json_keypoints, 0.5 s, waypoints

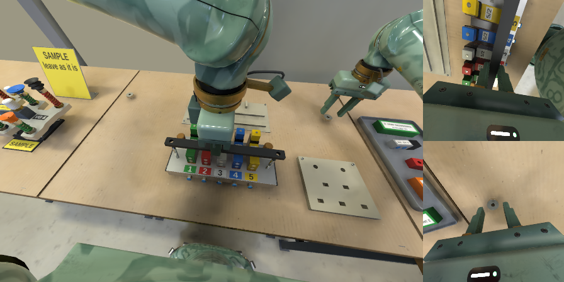R 621 -346 39, 0 -1 -100, 14 99 -1, 42. L 388 20 113, 0 0 -100, -100 1 0, 19. Base. Camera 222 9 365, 57 7 -82, 13 -99 0
{"right": {"points": [621.0, -345.3, 159.1, 617.1, -376.7, 39.3, 625.7, -315.7, 38.9]}, "left": {"points": [388.7, 19.2, 233.0, 368.9, 19.7, 113.0, 408.1, 19.5, 112.9]}, "base": [0.0, 0.0, 0.000]}

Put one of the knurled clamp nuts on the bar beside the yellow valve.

{"right": {"points": [620.2, -346.6, 141.8, 616.2, -376.8, 21.8, 625.4, -315.9, 21.9]}, "left": {"points": [387.6, 18.7, 226.9, 378.0, 19.4, 106.9, 398.0, 19.2, 106.9]}, "base": [0.5, 0.7, 0.000]}
